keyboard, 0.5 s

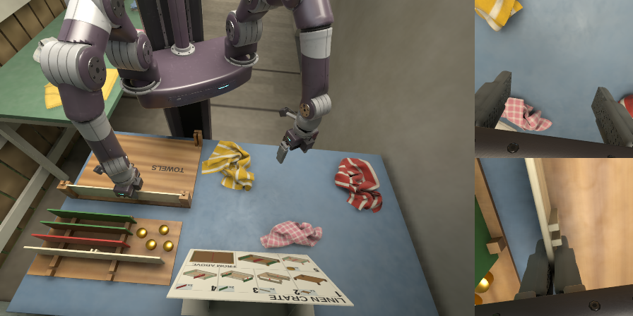R -336 780 343, -7 100 1, 6 0 100, 10. L 233 622 441, 0 100 0, 89 0 46, 94. Base. Camera 1644, 5 83 55, 100 -6 0

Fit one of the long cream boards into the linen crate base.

R> z15
